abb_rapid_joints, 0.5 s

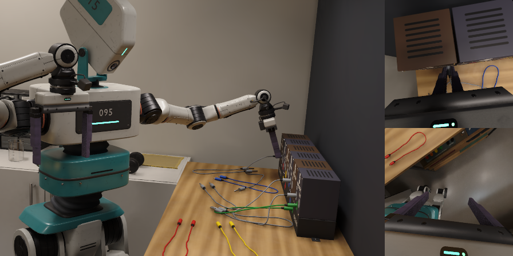R joints 114 57 -71 129 -54 110 -100, 279 -221 244, 0 0 -100, 0 -100 0, 128. L joints 137 108 -103 62 -116 92 170, 234 823 107, 26 21 -94, 64 -77 0, 12. Torso joints 386. Base. Camera 1340 -817 552, -69 70 -18, 70 71 6
T_ROB_R: MoveAbsJ [113.6,57.3,-71.5,128.8,-54.2,109.9,-99.9], vmax, fine, tool0;
T_ROB_R: g_MoveTo 128.0;
T_ROB_L: MoveAbsJ [137.5,108.4,-102.7,62.4,-115.6,92.2,170.5], vmax, fine, tool0;
T_ROB_L: g_MoveTo 12.3;
Set_torso [385.9];
Set_base [0.0,0.0,0.0];

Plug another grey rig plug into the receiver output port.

T_ROB_R: MoveAbsJ [113.5,56.8,-71.6,128.5,-54.3,109.9,-99.7], vmax, fine, tool0;
T_ROB_L: MoveAbsJ [137.2,108.0,-103.4,62.0,-115.2,90.3,170.9], vmax, fine, tool0;
T_ROB_L: g_MoveTo 0.3;
